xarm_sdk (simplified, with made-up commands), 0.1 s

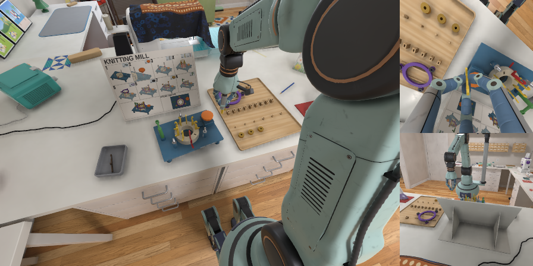R 448 -32 185, 0 0 -100, -5 100 0, 1, tips 0 -8 146, 8 5 147, -6 3 146. Camera 50 189 642, 53 -16 -83, -30 -96 0
arm.set_servo_cartesian([448.0, -32.4, 185.3, -180.0, 0.0, -177.2])
arm.set_gripper_position(5)
arm.move_thumb(0.0, -7.9, 146.4)
arm.move_index(8.5, 5.1, 146.6)
arm.move_middle(-6.4, 3.5, 146.0)

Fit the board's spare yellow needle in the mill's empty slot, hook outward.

arm.set_servo_cartesian([433.2, 21.2, 198.9, -180.1, -0.5, -172.2])
arm.set_gripper_position(0)
arm.move_thumb(0.0, -2.4, 143.5)
arm.move_index(1.4, -1.8, 142.5)
arm.move_middle(-2.5, 0.7, 143.8)
